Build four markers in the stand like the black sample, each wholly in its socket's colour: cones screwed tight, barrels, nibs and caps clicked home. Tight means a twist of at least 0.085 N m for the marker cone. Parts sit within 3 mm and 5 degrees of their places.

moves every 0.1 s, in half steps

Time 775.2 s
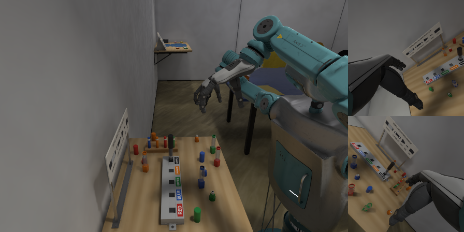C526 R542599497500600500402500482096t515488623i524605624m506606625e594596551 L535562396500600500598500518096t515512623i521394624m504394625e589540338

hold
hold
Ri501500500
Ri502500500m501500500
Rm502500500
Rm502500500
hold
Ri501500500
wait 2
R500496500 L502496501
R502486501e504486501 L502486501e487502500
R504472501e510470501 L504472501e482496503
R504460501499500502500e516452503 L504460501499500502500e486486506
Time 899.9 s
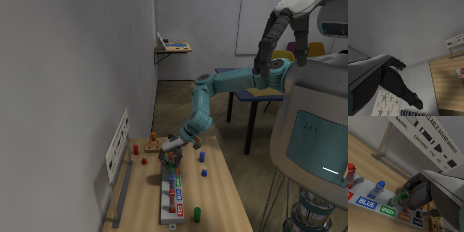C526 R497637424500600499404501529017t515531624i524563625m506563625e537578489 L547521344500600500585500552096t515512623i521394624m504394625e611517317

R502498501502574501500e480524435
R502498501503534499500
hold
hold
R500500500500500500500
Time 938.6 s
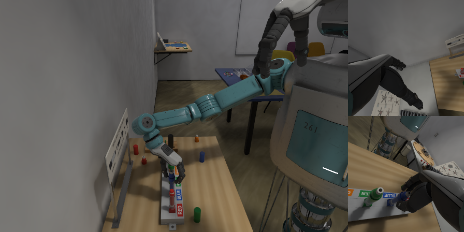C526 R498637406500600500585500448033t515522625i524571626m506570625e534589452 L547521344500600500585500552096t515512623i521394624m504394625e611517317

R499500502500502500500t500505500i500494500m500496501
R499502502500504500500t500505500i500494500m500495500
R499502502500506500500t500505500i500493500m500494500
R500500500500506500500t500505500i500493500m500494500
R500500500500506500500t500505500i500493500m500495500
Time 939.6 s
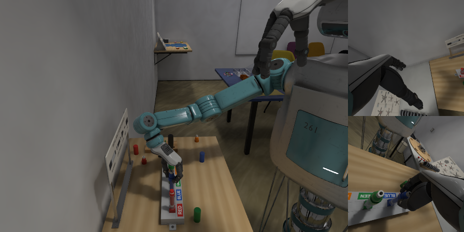C526 R498637407500600500580500440017t515529624i524560626m506561625e535591455 L547522344500600500585500552096t515512623i521394624m504394625e611517317

R498500499500548500500t501512497i499494498m500496498
R498500499499586502500t502512497
R500500500499604502500i498493498m500495498
R500500500500606500500t502513497m500494498e556556570
R498500499498608499500t503514496i498492497
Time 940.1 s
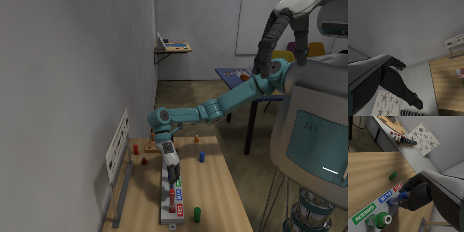C526 R498637406500600501522501402017t515529624i524560626m507562625e544602471 L547521344500600500585500552096t515512623i521394624m504394625e611517317

R498500499498608499500t503516495i498491497m499493497
R500500500498608499500
R501500498500608500500t503516496e550544501
R501500498500608500500t503515496
R501500498500608500500
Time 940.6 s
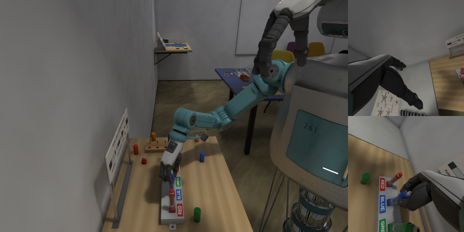C526 R497637406500600501431501428017t515529624i524560626m506561625e557614475 L547522344500600500585500552096t515512623i521394624m504394625e611517317

R500500500500608500500
R500500500500608500500
R500500500500608500500
R500500500500608500500
R501500498503608499500
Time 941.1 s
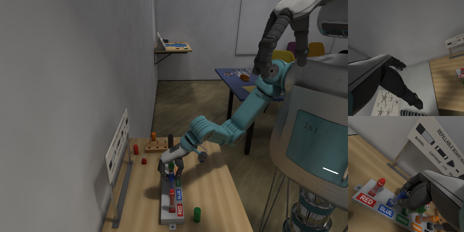C526 R497637407500600499402500517017t516529624i524560626m506561625e563620455 L547521344500600500585500552096t515512623i521394624m504394625e611517317

R503500499503602499500
R503498497502564501500
R503498499503524499500
hold
hold
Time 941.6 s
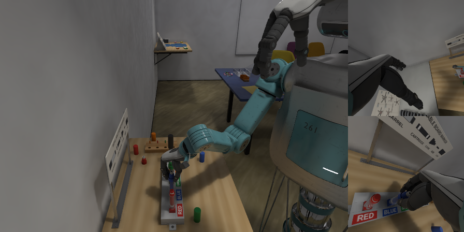C526 R497637407500600500421501562017t516529624i524561626m506561625e563618441 L547521344500600500585500552096t515512623i521394624m504394625e611517317

R501500498500498500500t501512497i499493498m500495498
R500500500500494500500t500504499i500498499m500498499
R499500502500484500500t500499500i500501500m500501500
R499500502500472500500t500499500i500501500
R497500501500442500500t500498500i500502500m500502500
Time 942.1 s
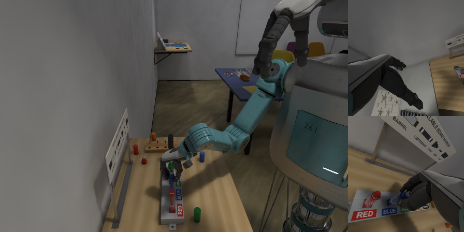C526 R497637407500600500415500552020t516527625i524562626m506562625e563619444 L547522344500600500585500552096t515512623i521394624m504394625e611517317

R497500501500414500500t500498500i500502500m500503500e499508585
R499500502500400500500t499495500i500507500m500507500
R500500500500396500500t499494500i499509500m500507500
R499500497500396500500i499507499
R498500499498396499500t499499500
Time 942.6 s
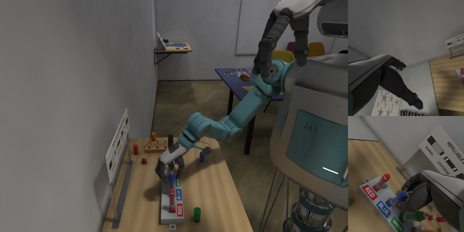C526 R497637407500600501405500469034t516521625i524570626m506570625e561618466 L547522344500600500585500552096t515512623i521394624m504394625e611517317

R500500500498396499500t499501500
R500500500498396499500
R501498498499396497500
R499498497499396497500
R498498499498398499500i500499500e452462481
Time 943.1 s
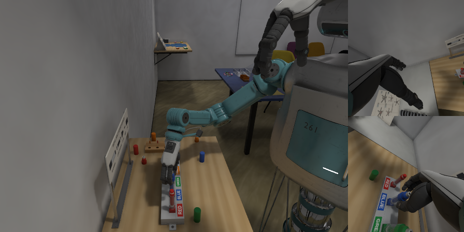C526 R497637406500600501470501405034t515522625i523571625m506570625e551607477 L547521344500600500585500552096t515512623i521394624m504394625e611517317

R500500500498404499500
R503500499498438499500
R500498500
R500500500500496500500
Rt500501500
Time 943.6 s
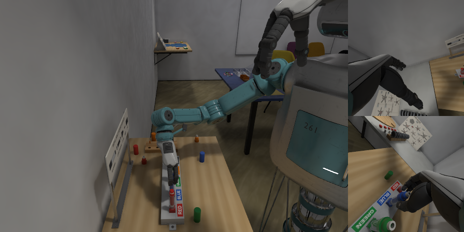C526 R497637406500600500515500401034t515522625i523570625m506570625e545603472 L547521344500600500585500552096t515512623i521394624m504394625e611517317

hold
Rt500504500i500499501m501498500
R499498502500502500500t500506500i500497501m501495500
R499500502500504500500t500506500i500496500
R499500502500506500500t500506500i500494500m500495500
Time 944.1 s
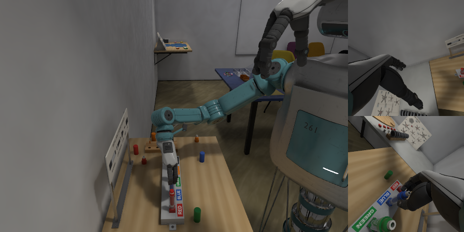C526 R497637406500600500514500401025t515527625i523567626m507566625e545603472 L547521344500600500585500552096t515512623i521394624m504394625e611517317

R500500500500506500500t500500499i500494500m500495500
R500500500500506500500i500495500m500495500
R500500500500506500500i500496500m500495500
R500500500500506500500i500499499m500495500
R500500500500506500500i500498499m500499499
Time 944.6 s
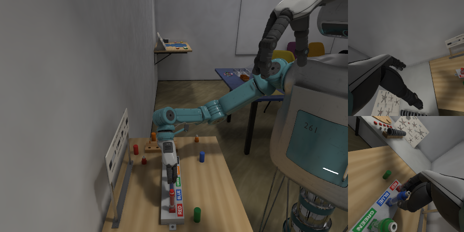C526 R497637406500600500508500400021t515526624i524562626m507560626e545603473 L547522344500600500585500552096t515512623i521394624m504394625e611517317

R500502500500506500500t501509498i500495498m499497498
R499500502500510500500t502517496i499492498m499495497
R499500502500534500500t502515496
R500500500500560500500t502513497m500495498
R501500498500572500500i498492498m500494498
